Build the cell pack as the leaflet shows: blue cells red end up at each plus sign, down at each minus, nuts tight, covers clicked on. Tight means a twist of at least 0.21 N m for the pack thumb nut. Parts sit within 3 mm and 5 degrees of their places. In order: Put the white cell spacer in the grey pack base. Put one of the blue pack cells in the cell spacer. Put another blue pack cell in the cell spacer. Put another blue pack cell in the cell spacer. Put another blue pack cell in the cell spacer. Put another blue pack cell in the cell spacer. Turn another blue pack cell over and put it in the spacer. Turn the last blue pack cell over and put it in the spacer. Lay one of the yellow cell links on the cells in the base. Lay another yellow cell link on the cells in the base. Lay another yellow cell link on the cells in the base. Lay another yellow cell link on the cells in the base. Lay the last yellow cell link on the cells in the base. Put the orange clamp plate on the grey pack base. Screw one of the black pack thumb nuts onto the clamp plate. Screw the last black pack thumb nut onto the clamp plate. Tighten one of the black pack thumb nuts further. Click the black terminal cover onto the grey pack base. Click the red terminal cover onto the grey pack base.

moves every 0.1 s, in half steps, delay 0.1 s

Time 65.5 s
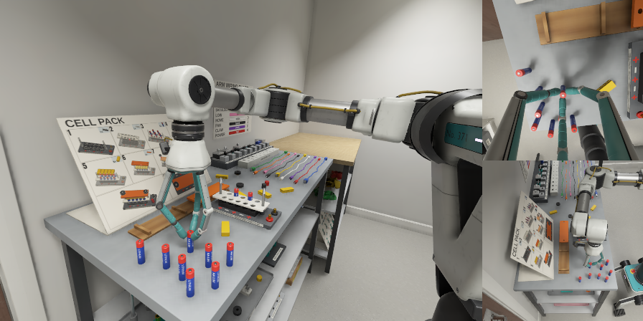C515 R476569349500600500593500536012t500489700i511507700m489506700e528502421

Rt500505498i493495497m507496497
Rt500511496i486492494m514492494
Rt500514494i482490492m517490492
hold
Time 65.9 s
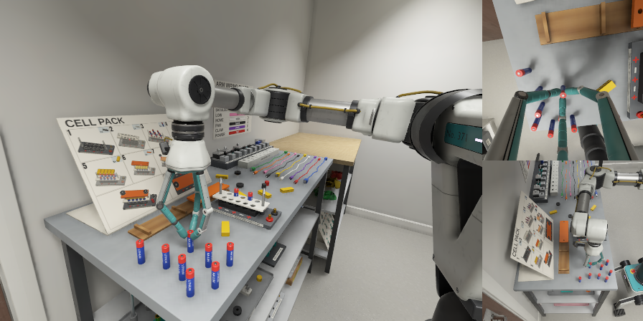C515 R476569349500600500593500536009t500491699i510506699m490506699e528502421

Rt500512495
hold
hold
R505488510
R509478524
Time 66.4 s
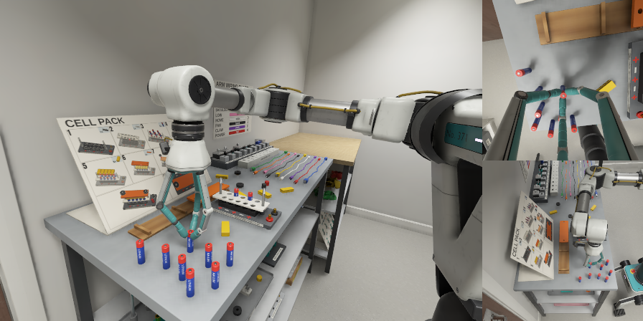C515 R476569350500600500593500536008t500491698i510506699m490506699e528502421

R518466556
R527462588
R537460618
R544458637
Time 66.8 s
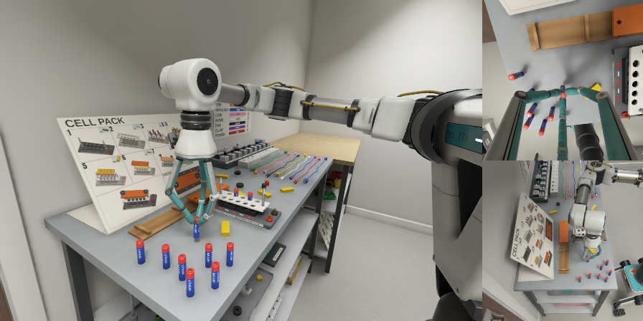C515 R480564362499600500593501536008t500491698i510506699m490506699e536500431

R547458646
R547462646
R544468637
R538476623
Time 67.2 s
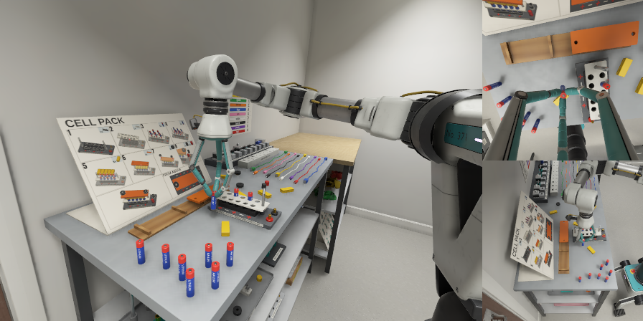C515 R487558386499600500593501536008t500491698i510506699m490506699e552499445

R529488590
R520498558501498498500
R512504529
hold
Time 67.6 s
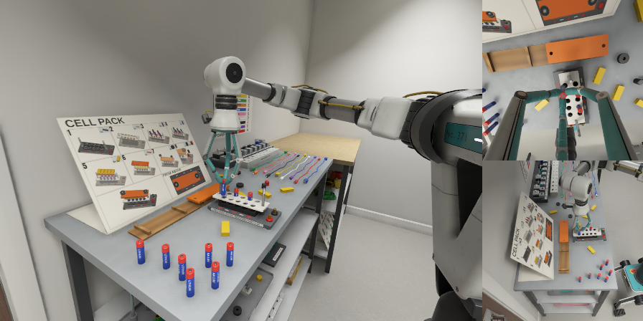C515 R491557398500600499593501537008t500491698i510506699m490506699e560499450

hold
hold
Rt500511496m517491492
hold
